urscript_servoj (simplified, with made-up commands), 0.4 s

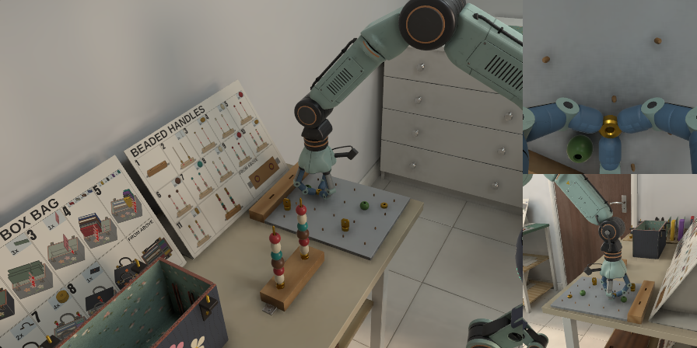R joints 10 45 86 2 41 -91, 539 -100 821, -1 0 -100, 17 99 0, 14, tips 0 -15 132, 13 8 132, -13 8 132. Torso joints 270. Base. Camera 231 906 1610, 35 -75 -56, -93 -36 -10
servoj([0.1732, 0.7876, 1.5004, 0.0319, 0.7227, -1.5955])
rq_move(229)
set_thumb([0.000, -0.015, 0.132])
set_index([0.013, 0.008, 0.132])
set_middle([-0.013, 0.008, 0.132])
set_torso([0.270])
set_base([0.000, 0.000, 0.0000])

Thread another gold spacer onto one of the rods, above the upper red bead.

servoj([0.1105, 0.6489, 1.5322, 0.0172, 0.8304, -1.5213])
rq_move(254)
set_thumb([0.000, -0.013, 0.131])
set_index([0.010, 0.006, 0.130])
set_middle([-0.010, 0.006, 0.130])
